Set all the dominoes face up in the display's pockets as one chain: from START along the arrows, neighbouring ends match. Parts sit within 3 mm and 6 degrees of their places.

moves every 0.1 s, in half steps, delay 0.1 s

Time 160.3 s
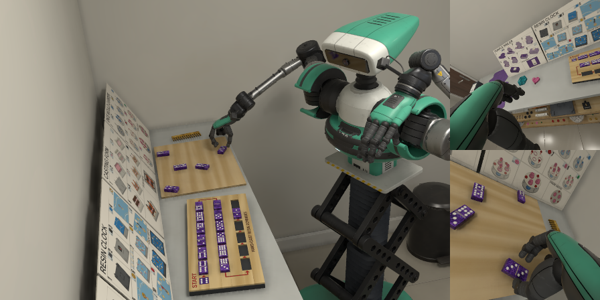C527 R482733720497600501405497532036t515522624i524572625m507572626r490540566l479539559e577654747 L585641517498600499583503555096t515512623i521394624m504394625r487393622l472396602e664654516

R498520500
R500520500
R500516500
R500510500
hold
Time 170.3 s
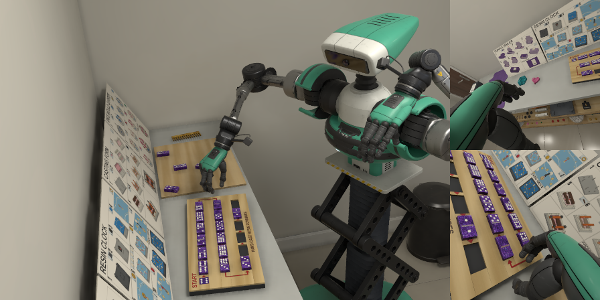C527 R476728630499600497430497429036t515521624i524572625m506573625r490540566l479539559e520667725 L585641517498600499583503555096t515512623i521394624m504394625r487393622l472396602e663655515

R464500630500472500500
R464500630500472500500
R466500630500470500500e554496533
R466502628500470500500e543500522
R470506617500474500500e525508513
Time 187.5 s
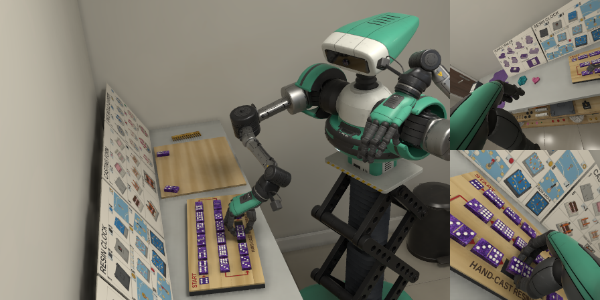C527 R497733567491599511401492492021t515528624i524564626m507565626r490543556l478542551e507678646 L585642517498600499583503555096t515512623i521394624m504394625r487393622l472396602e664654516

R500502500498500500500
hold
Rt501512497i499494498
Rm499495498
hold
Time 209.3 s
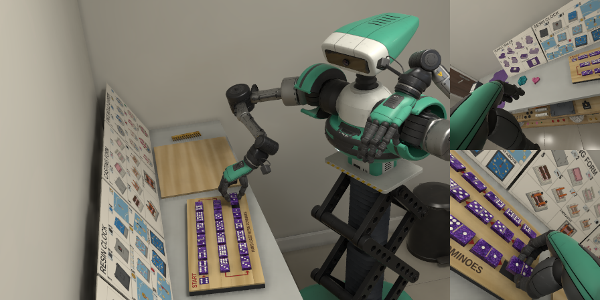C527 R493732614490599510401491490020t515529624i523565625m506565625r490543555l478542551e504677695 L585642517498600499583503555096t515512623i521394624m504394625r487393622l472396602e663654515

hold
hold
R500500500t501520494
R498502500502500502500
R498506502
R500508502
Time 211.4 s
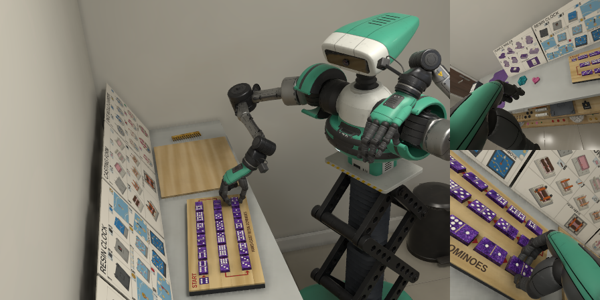C527 R493735614496600500400496491022t515529624i524566625m506565625r490543555l478542551e506678700 L585642517498600499583503555096t515512623i521394624m504394625r487393622l472396602e663654515

Rt500498500i500502500m500502500
Rt500497500i500502500m500502500
Rt500493500i500506500m500505500r500499501l500499501
R500498500t500489500i500508500m500507500r500499502l500500503
R500492500t500488500i500506500r500498506l500499504
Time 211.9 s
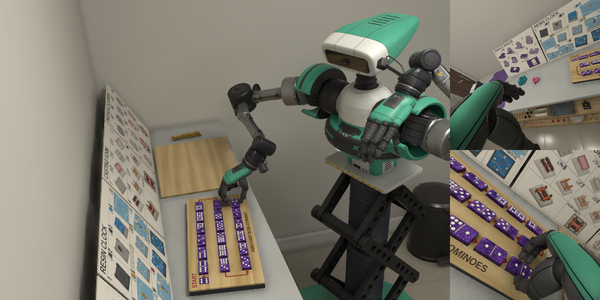C527 R493735614496600500400496491029t515526624i524571625m506570625r490543556l478541551e506678700 L585641517498600499583503555096t515512623i521394624m504394625r487393622l472396602e663654515

R500478500t500490500r500499504l501498506
R502462498t500498500r500498507
R502442492t500502501r500499505l501500502
R505426482l501500502e489472479
R507416470r500500502e484468465
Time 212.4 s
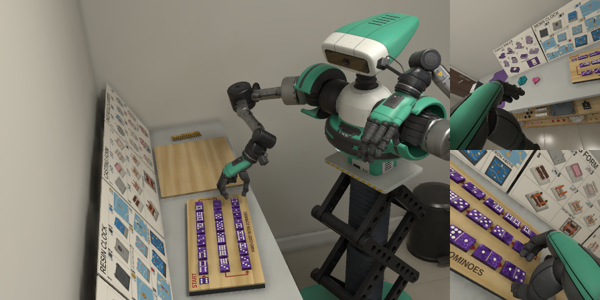C527 R493726613496600500400496491043t515517624i524575625m506575626r490540565l478540557e505676700 L585641517498600499583503555096t515512623i521394624m504394625r487393622l472396602e663654515

R512412461t500501500
R512420459l500499501
R512428463
R509448472
R505466482
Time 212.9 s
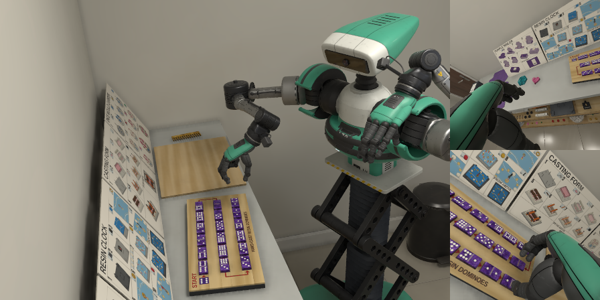C527 R496706604496600500401496491041t515518625i524575625m506575626r490540566l478539559e501669689 L585642517498600499583503555096t515512623i521394624m504394625r487393622l472396602e663655515

R502484492
hold
R500500500
hold
hold
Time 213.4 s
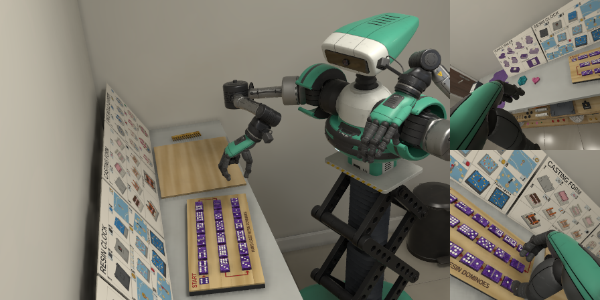C527 R497703602496600500400496491041t515518625i524575625m506575626r490540566l478539559e501668685 L585641517498600499583503555096t515512623i521394624m504394625r487393622l472396602e663655515

hold
hold
hold
hold
hold
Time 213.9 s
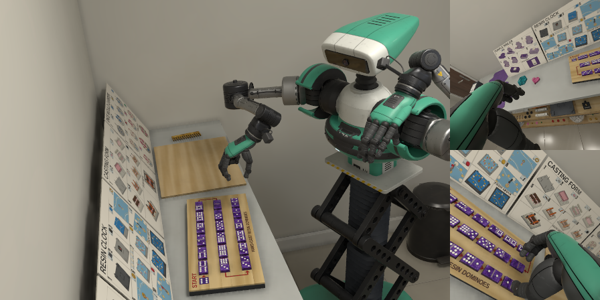C527 R497703602496600500400496491041t515518625i524575625m506575626r490540566l478539559e501668685 L585641517498600499583503555096t515512623i521394624m504394625r487393622l472396602e663655515

done
